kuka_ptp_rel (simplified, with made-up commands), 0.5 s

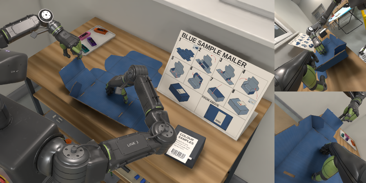R joints 67 29 -68 83 91 -67 -39, 510 -42 16, 0 0 -100, 10 100 0, 77, tips 14 0 124, 21 93 125, 4 89 124, -12 95 122, -27 96 107. L joints 84 45 -81 65 134 -79 -78, 539 208 112, -1 -26 -97, 4 97 -26, 30, tips 16 -16 107, 16 -79 107, 6 -43 74, -10 -40 66, -21 -39 59. Torso joints 329. Base. Camera -201 -567 999, 59 35 -73, 51 -86 0

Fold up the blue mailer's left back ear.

R: PTP_REL {A1 -0.07, A2 0.01, A3 -0.06, A4 0.13, A5 -0.12, A6 0.10, A7 0.09}
R: GRIP(77.7)
L: PTP_REL {A1 1.54, A2 -14.69, A3 -4.50, A4 -14.91, A5 -7.09, A6 0.56, A7 -0.75}
L: GRIP(29.9)
SET_torso({t1 1.0})
